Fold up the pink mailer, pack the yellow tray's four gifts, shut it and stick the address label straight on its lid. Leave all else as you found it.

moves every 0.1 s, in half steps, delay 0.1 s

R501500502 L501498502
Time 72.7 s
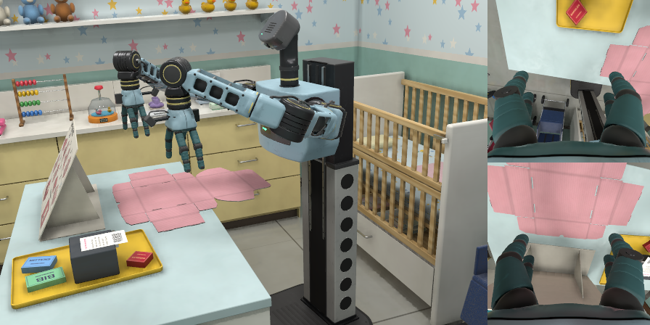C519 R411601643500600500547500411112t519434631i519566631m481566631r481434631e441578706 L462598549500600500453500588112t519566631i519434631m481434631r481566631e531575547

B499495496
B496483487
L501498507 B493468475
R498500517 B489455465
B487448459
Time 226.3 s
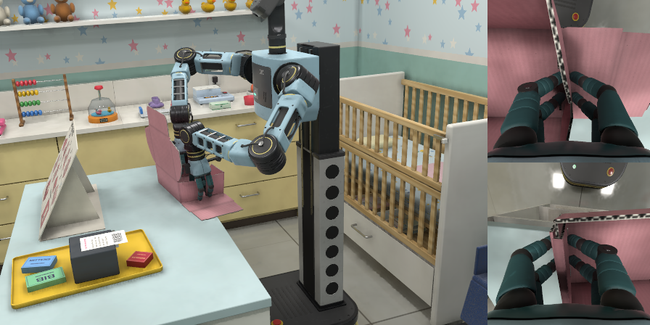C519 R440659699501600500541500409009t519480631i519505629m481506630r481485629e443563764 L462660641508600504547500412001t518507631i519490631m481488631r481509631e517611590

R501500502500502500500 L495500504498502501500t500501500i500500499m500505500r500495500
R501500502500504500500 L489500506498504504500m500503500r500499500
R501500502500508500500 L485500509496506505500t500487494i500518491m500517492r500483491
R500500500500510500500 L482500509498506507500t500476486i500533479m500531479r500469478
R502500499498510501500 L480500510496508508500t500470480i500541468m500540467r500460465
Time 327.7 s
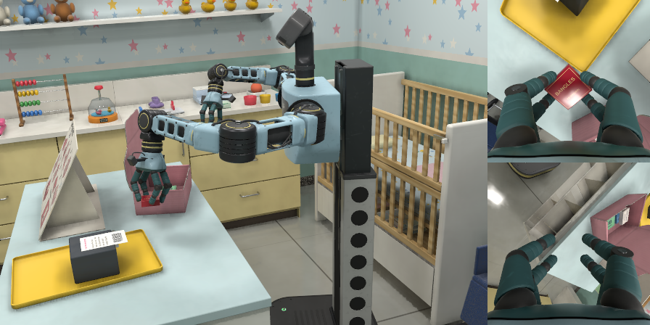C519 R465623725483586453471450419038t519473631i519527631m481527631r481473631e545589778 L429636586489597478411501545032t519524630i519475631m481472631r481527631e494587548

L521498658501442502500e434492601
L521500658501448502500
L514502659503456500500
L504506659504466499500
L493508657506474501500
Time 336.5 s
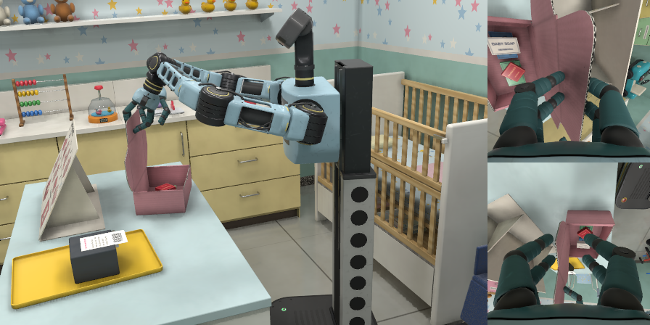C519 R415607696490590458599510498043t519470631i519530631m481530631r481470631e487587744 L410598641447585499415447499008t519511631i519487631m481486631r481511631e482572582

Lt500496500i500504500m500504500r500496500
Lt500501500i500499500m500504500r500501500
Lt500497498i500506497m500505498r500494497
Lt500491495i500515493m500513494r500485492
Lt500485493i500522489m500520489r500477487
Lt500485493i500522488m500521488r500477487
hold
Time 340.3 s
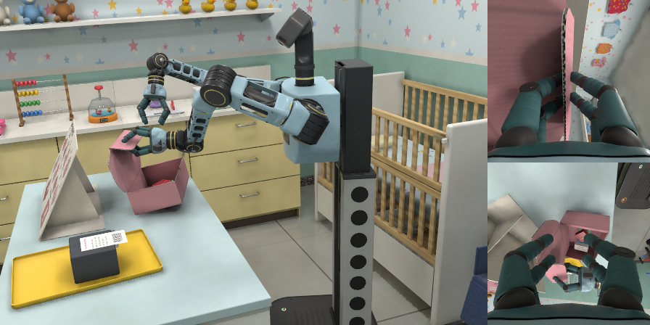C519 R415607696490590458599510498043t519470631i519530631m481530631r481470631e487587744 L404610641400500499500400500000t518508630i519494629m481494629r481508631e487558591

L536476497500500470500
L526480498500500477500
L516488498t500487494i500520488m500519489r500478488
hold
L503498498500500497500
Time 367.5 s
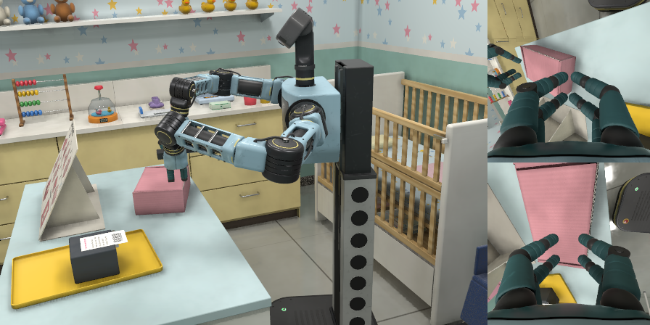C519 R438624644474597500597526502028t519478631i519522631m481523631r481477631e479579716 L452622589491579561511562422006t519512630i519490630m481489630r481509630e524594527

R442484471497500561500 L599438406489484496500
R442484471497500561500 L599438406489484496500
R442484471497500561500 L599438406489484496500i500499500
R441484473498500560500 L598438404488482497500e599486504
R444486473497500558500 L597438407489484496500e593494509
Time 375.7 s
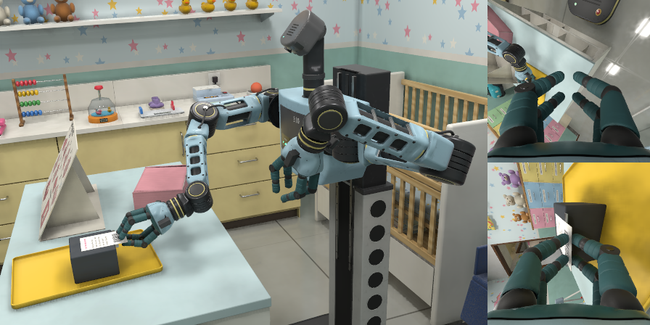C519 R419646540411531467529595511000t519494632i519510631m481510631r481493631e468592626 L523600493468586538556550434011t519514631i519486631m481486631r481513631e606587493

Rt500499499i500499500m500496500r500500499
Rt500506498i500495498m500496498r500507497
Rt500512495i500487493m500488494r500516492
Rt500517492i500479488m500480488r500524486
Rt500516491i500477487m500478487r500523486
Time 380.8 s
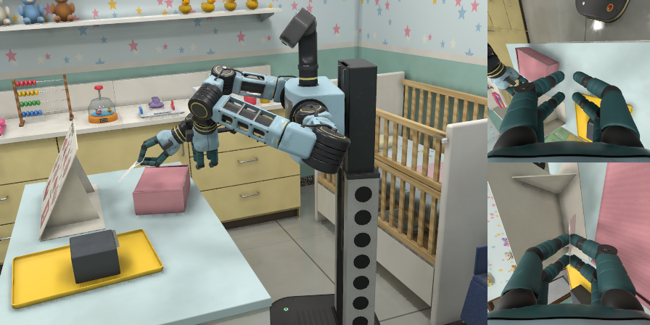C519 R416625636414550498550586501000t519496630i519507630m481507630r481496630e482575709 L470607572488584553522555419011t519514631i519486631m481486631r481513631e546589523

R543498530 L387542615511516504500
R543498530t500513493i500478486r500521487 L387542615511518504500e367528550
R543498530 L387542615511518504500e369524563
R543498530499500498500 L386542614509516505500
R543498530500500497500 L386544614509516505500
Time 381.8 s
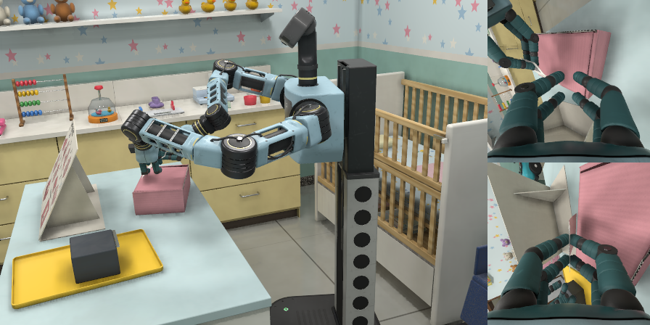C519 R432624647415552497552585502000t519496630i519506630m481507630r481496630e484571721 L427624615501575566501566425011t519514631i519486631m481486631r481513631e496598550

hold
hold
hold
hold
hold
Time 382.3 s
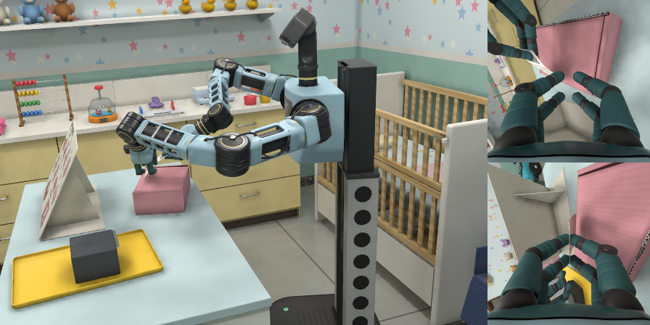C519 R433624647415553498553585502000t519496630i519506630m481507630r481496630e484570721 L423625619500575567499567425011t519514631i519486631m481486631r481513631e493598555

R503508500499502498500
R503520498
R506532498
R512540499
R517542499500500497500
R523542500501500494500
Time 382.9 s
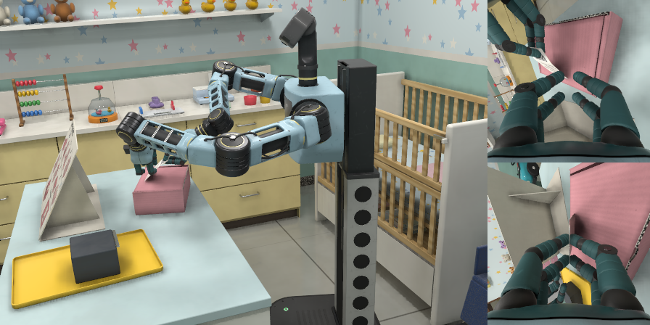C519 R435630647415553498553585501000t519496630i519506630m481507630r481496630e483573719 L423625619500575567500567425011t519514631i519486631m481486631r481513631e493598555

R524542502500500487500
R522540503501500482500
R515538503501500472500
R511530501500500467500
R507518502500500474500e501500504
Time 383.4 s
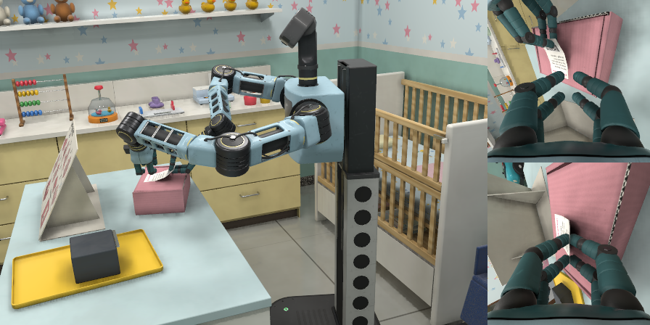C519 R438639647424564499564576501000t519496630i519506630m481507630r481496630e482577720 L423625619500575567499567425011t519514631i519486631m481486631r481513631e493598555

Re501498502
R504502502
R504500502500500497500 L504498502
hold
hold
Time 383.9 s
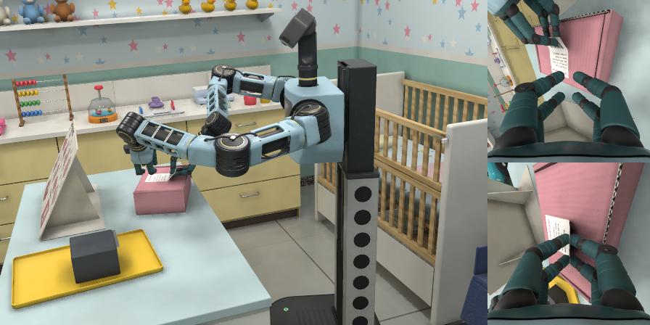C519 R439640647428569499569572501000t519496630i519506630m481507630r481496630e482576720 L423625619500575567499567425011t519514631i519486631m481486631r481513631e493598555

hold
hold
L501506527
L497514555
L493524586
L492528605
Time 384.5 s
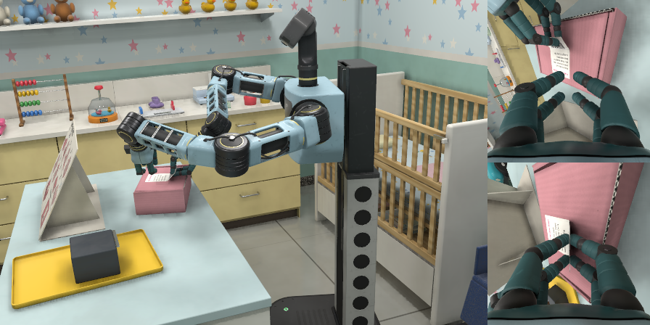C519 R439640647428570499570572501000t519496630i519506630m481507630r481496630e482576720 L423626622500575567500567425011t519514631i519486631m481486631r481513631e492599556

L491532613
L493532615
L494538601
L496542579501500502500
L498544550
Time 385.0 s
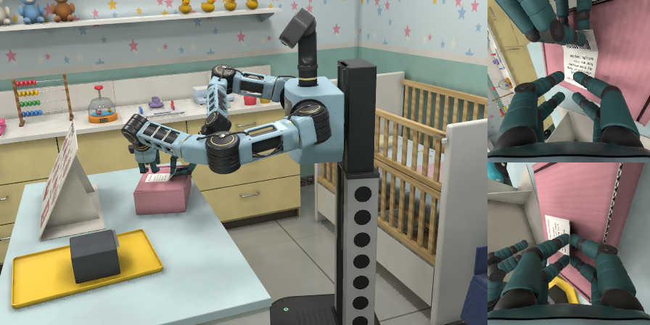C519 R439640647428570499570572501000t519496630i519506630m481507630r481496630e482576720 L421634644501575566500566425011t519514631i519486631m481486631r481513631e486601570

L501542524
L502534509
L504528502
hold
hold
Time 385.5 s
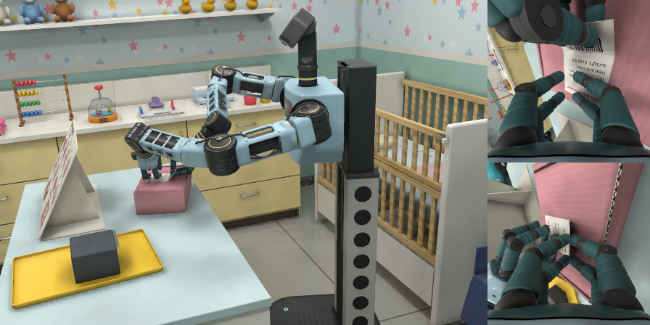C519 R439640647428570499570572501000t519496630i519506630m481507630r481496630e482576720 L420641649501574567499567426011t519513631i519486631m481486631r481513631e486604572

hold
L502506503t500504502r500504501
Lr500505502
Lt500505502
R500498500t500507497i500489495m500489495r500511495 Lt500506502r500506502
R500496500t499500500i500501500m500500499r500501500 Lt500507503
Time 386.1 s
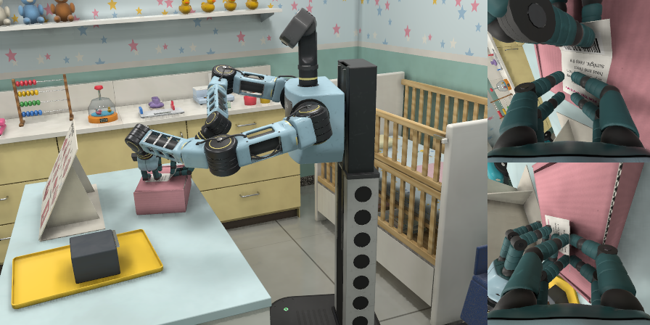C519 R439640647428570499570572501000t519496631i519507630m481507630r481496630e482576720 L420641648500574567499567426009t518511630i519486631m481486631r481511630e486604572

R497496500t500498500i500502500m500502500r500498500 Lr500507503
R497494500t500496500i500504500m500504500r500496500 Lt500508503r500507503
Rt500489500i500509500m500508500r500490500 Lr500508503
Ri500511501m500509501r500490500 Lt500508503
Rt500494500i500510501m500504501r500493500
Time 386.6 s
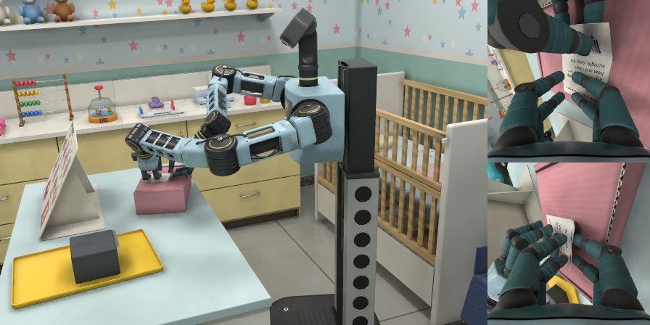C519 R438639647428570499570572501013t518486631i519515631m481515630r481487631e482576720 L420641648500574567499567426010t518512631i519486631m481486631r481512631e486604572

Rt500498500i500508500 Lt500509502r500508502
Lr500508502
Lr500509502
Ri500502500
R511498501i500501500 Lt501509503
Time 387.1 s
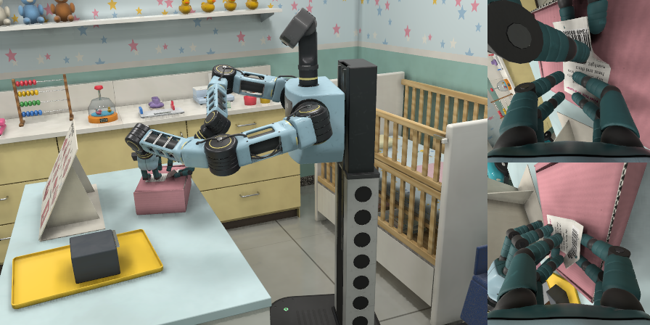C519 R438639647428570499570572501022t518484631i519522631m481516631r481484631e482576720 L420641649500574567499567426010t518513630i519486631m481486631r481513631e486604572

R524498502i500500501
R538498503i500499500 Lt501510503r500509503
R549496505i500496500m500500499 Lt500510503r500509503
R554488521500492497500i500494500
R552476541499484496500 Lt499510503r500510503
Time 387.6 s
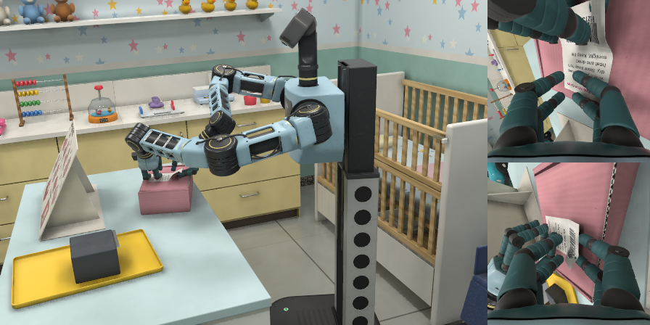C519 R443639648428569499569572501020t518484631i519520631m481517632r481484631e482576720 L421641649501574567499567426011t520513631i519486631m481486631r481513631e486604572

R540456578502470493500e542466619
R526442609503460490500 Lt499510503
R515430630504452489500i500497499 Lt499511503r500505501
R511428635503450488500m500498499 L501506502t498513503r500495498
R508434621501454489500 Lr500493498
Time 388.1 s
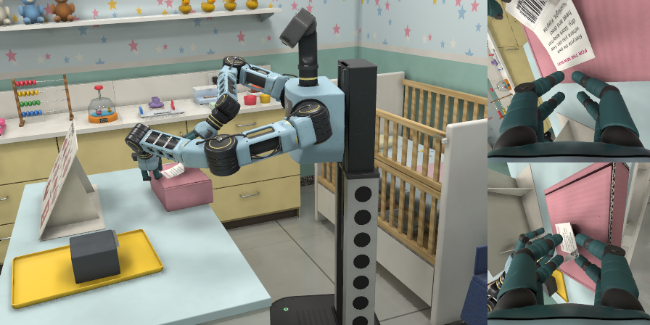C519 R449630665434573484571568518017t518484631i519517631m481517631r481484631e492571743 L421641649501574567499567426010t519512631i519486631m481486631r481521633e486604572

R503446599501462492500i500499500m500499500 Lt499513503
R501464563501474494500i500501500
Ri500501500
hold
Lt500513504
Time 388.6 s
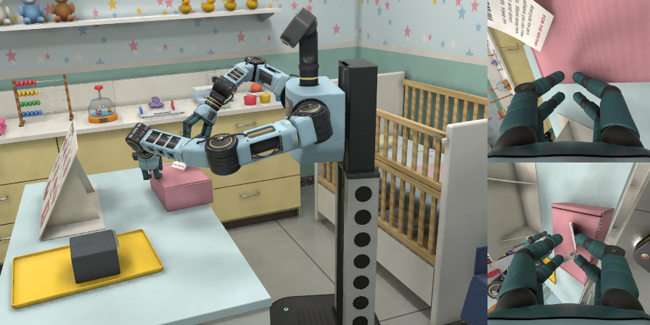C519 R451622680442576471568565534016t518484631i519516631m481516631r481484631e512575766 L421641649501574567499567426011t518513631i519486631m481486631r481515631e486604573

hold
hold
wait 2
R499500498m500500501 Lt500514503
R498502497
Rm500501501
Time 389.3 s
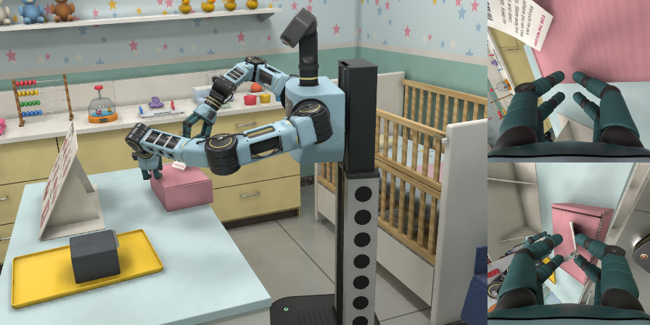C519 R450622680442576471568565534017t518484631i519517631m481516631r481484631e512575766 L421641649501574567499567426011t519513631i519486631m481486631r481515631e486604573

hold
hold
Lt500515504
Rm500500499
R502496499
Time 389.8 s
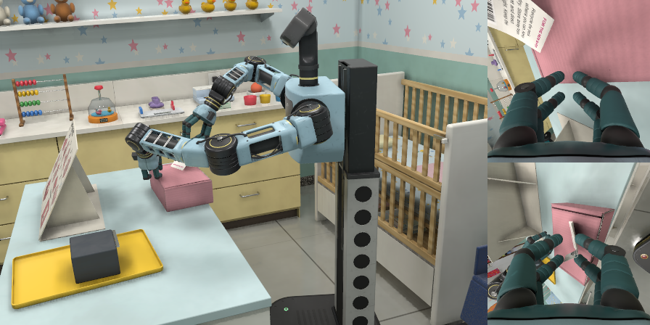C519 R450622680442576471568565534017t518484631i519517631m481516632r481484631e512575766 L421640649501574567499567426011t519513631i519486631m481486631r481515631e486604573

R502490499
R502482499e503486498 Lt500515503
R500476500
R500474500
R500476500
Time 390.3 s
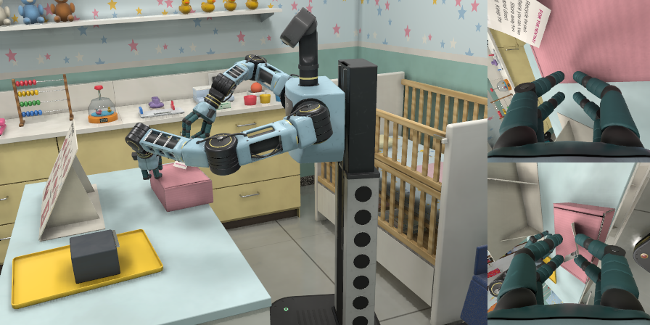C519 R450619680442576471568565534017t518484631i519517631m481516631r481484631e513573766 L421640649501574567499567426011t519514631i519486631m481486631r481515631e486604573

R500482497
R500488497
hold
hold
Lt499515504
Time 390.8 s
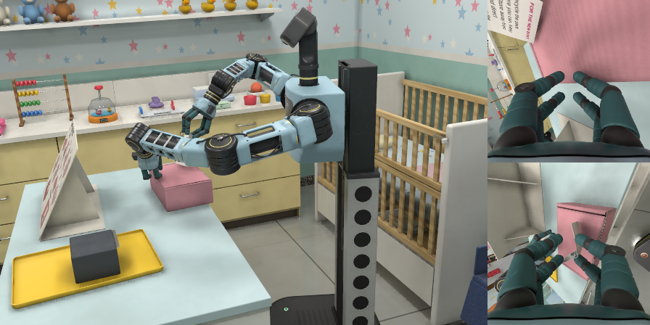C519 R450616680442576471568565534017t518484631i519517631m481516631r481484631e513572765 L421640649501574567499567426011t519514631i519486631m481486631r481515631e486604573

Rm500500501
hold
hold
hold
Lt500516503
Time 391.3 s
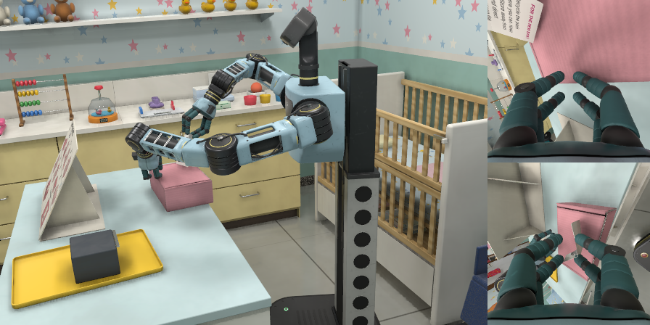C519 R450616680442576471568565534017t518484631i519517631m481516632r481484631e513572765 L421640649501574567500567426011t518514631i519486631m481486631r481515631e486604573

hold
Rm500500499 L500498497
L500480497
L521460478501498502500
L550446454501494502500t500512503
R499498488500504500500 L583442428504492502500t500504501
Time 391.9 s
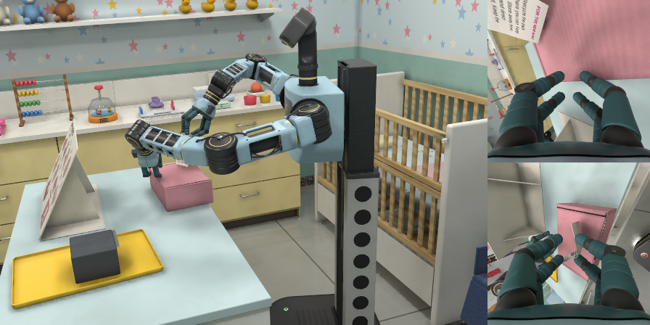C519 R450617680442576471569565534017t518484631i519517631m481516631r481484631e513572765 L422637648500574567500567426024t518526634i519486631m481486631r481515631e486603572

R494498476501510502500 L607444412506490501500t500490498
R488500461500516500500m500501500 L608454411504490499500t500486497
R481500449502520499500 L596464421504492499500
R476500443500522500500 L568476444
R475500441500524500500 L540486469502498499500t500498499
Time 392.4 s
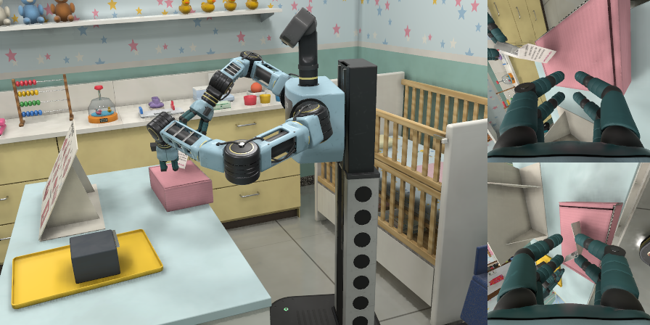C519 R447616674441577476571564528017t518484631i519517631m481517631r481484631e508569760 L440628632494572569504569428013t518516632i519486631m481486631r481515631e499602547

R475500441498524501500 L519494488500500497500
R476500443500524500500e451472417
R477500442500524503500m500499500
R477500442501524502500m500499501
R478500446500522503500
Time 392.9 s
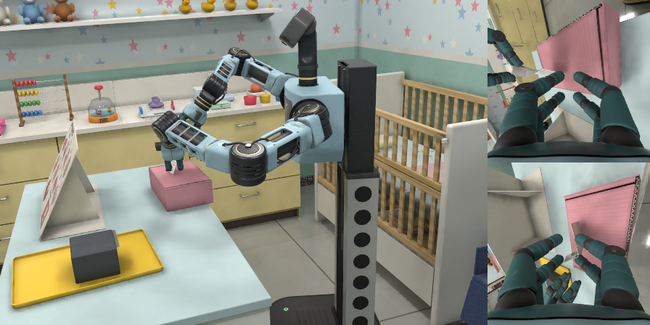C519 R441617662437577488575564515017t518484631i519517631m481516631r481484631e495563741 L443627630494572569506569428012t518514631i519486631m481486631r481515631e503601543

R482500453498518501500
R488500469498512501500
hold
hold
Rm500500499
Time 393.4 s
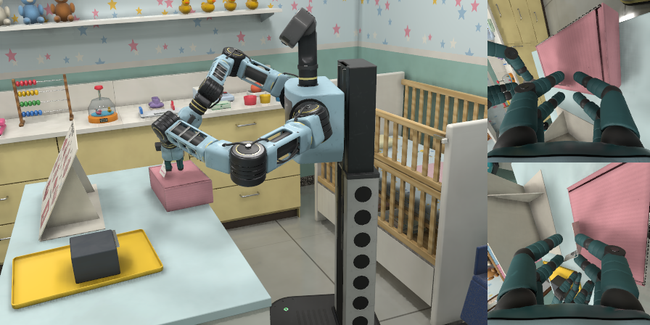C519 R438617655436577493576564508017t518484631i519517631m481516632r481484631e491562733 L443627629495572569506569428012t518514631i519486631m481486631r481515631e503601543

hold
hold
hold
hold
R504498502500502500500
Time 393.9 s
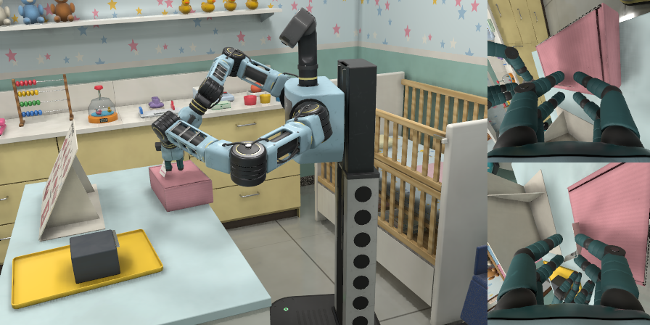C519 R438617655436577493576564508017t518484631i519517631m481516631r481484631e491562733 L443627629495572569506569428012t518514631i519486631m481486631r481515631e503601543

hold
hold
R501498502500500500500
R501498502
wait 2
R502504503
R501510504
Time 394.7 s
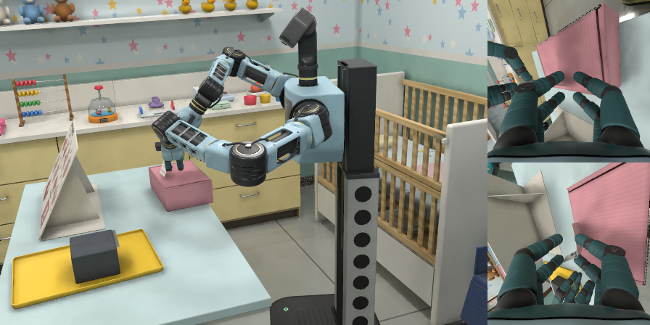C519 R438617655436577493576564508017t518484631i519517631m481516631r481484631e491562732 L443627629495572569505569428012t518514631i519486631m481486631r481515631e503601543

R504516505
R508518504500500503500m500501501
R516518501498500504500
R521518501496500505500
R527518502498500507500
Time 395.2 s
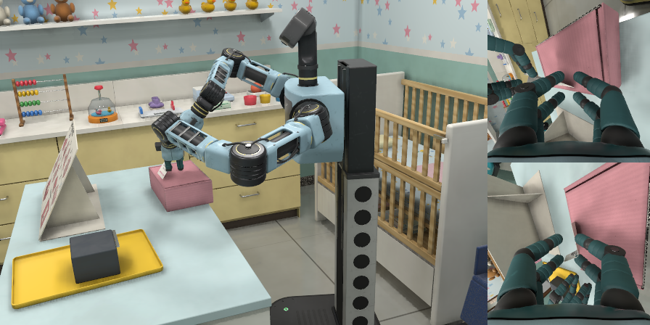C519 R440620656435575493575566507017t518484631i519517631m481517632r481484631e490563733 L443627629495572569505569428012t518514631i519486631m481486631r481515631e503601543

R528518504496500508500
R526516505
R522512506496500505500m500499499
R515508503498500504500
hold
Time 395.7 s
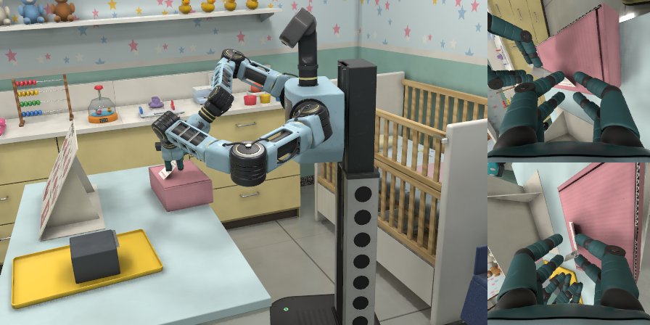C519 R444623656432573491572569506017t518484631i519517631m481516631r481484631e490564734 L443627629495572569505569428012t518514631i519486631m481486631r481515631e503601543

R504502502
hold
hold
hold
R508506501
R513514500e499498496
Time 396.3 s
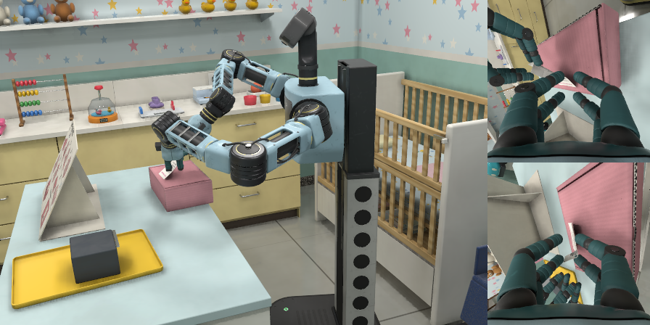C519 R444624656431572491572569506017t518484631i519517631m481516631r481484631e490564734 L443627630495572569505569428012t518514631i519486631m481486631r481515631e503601543

R518522501500500503500
R521528501
R524532502498500504500
R522534503498500504500m500501501
R521536504496500505500
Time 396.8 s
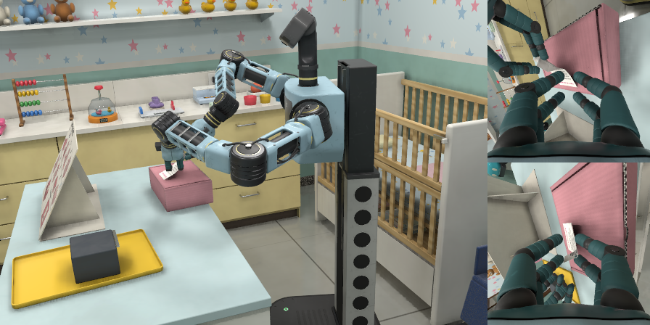C519 R447628656430571491571570505017t518484631i519517631m481516631r481484631e490565733 L443627629495572569505569428012t518514631i519486631m481486631r481515631e503601543

R521534504498500507500
R518534504
R515530503498500504500
R511524504498500504500
R508520504m500500499
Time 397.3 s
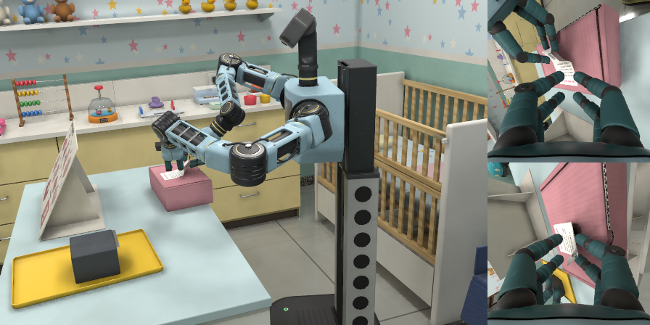C519 R451635657428568490568573504017t518484631i519517631m481517632r481484631e488568733 L443627630495572569505569428012t518514631i519486631m481486631r481515631e503601543

Rm500499499
R504506502
hold
hold
hold
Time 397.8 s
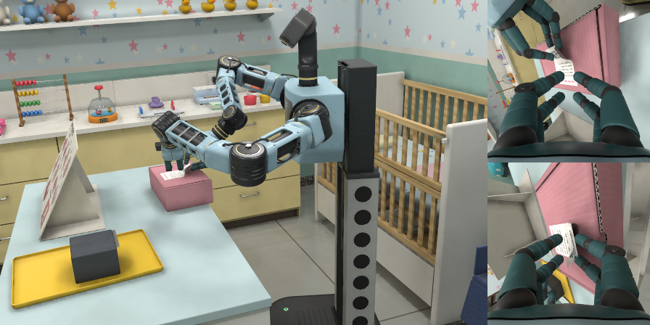C519 R452638657427567490567574504017t518484631i519517631m481516631r481484631e487570732 L443627629495572569505569428012t518514631i519486631m481486631r481515631e503601543

L494506522
L486512547
L478520573
L471526590
L471530596
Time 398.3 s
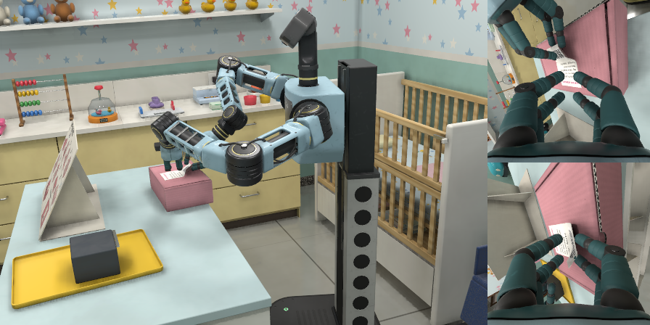C519 R452638657427567490567574504017t518484631i519517631m481516631r481484631e487570732 L441628635495572569506569428012t518514631i519486631m481486631r481515631e500602547

Rm500501501 L471532593501502502500
L480534572
L488538547
L496540524
L500540510
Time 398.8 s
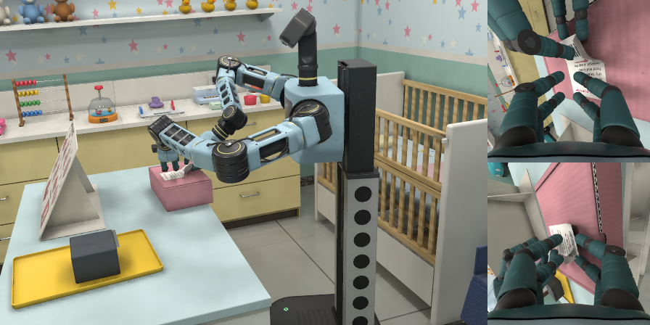C519 R452638657427567490567574504017t518484631i519517631m481517631r481484631e487570732 L436635651496572569505569428012t518514631i519486631m481486631r481515631e492605559

L501534504
L502528503
Rm500499500 L502518503
hold
hold
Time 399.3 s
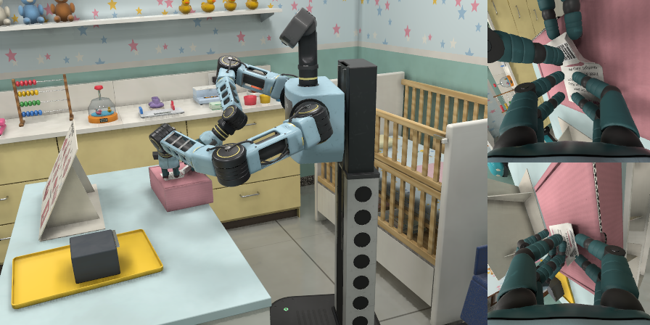C519 R452638657427567490567574504017t518484631i519517631m481517632r481484631e487570732 L436641652495572569504570428010t518512630i519486631m481486631r481511630e492607560

Rm500498499 Lt500503502
Lt500504502r500505502
Lr500506502
R501498502t500491500i500509500m500509499r500491500 Lt500505502r500507502
R500494503m500511498 Lt500506502r500508503
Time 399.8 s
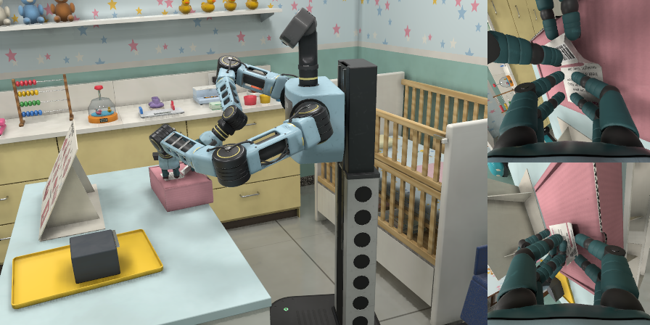C519 R452638657427567490567574504017t518484631i519517631m481517632r481484631e487570732 L436641652495572569504570428009t518511630i519486631m481486631r481510630e492607560

R497492502m500511498r500492500 Lr500508503
R497490502t500497500 Lt500507502r500509503
Rm500503499 Lr500510503
R500492503 Lt500507502
R501492502 Lt500507502r500510503
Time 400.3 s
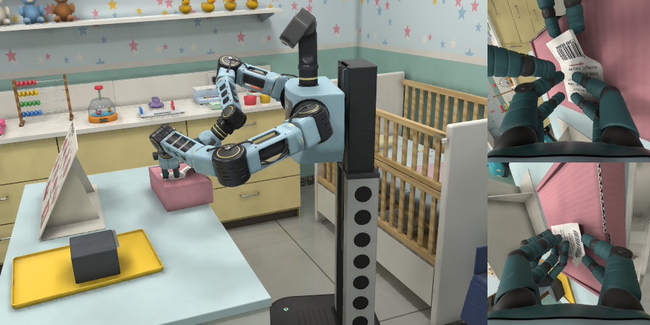C519 R451637657427567490567574504035t518475631i519525631m481529630r481475631e488570733 L436641652495572569504570428010t518512630i519486631m481486631r481511630e492607560

R501494502m500499500 Lt500507502r500511503
Rm500498500 Lt500508502
Rm500497500 Lt500508503
Lr500511504
Rm500497501 Lr500512504
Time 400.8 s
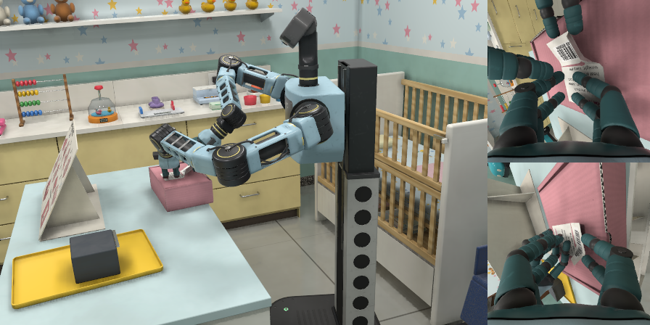C519 R451636657427567490567574504035t518475631i519526631m481528630r481474631e488569733 L436641652495572569504570428011t518513631i519486631m481486631r481512630e492607560

hold
R501500502
R504500502 Lr500512503
R508500504 Lt501508502
R508500504e503494500
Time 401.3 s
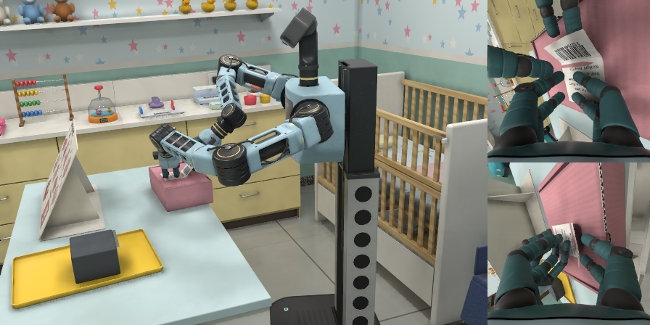C519 R451636657427567490567574504035t518475631i519526631m481525631r481474631e488569733 L436641652495572569504570428011t518514631i519486631m481486631r481513631e492607560

R508500504
R507500502 Lr500513503
Lt500508502
hold
R501500502
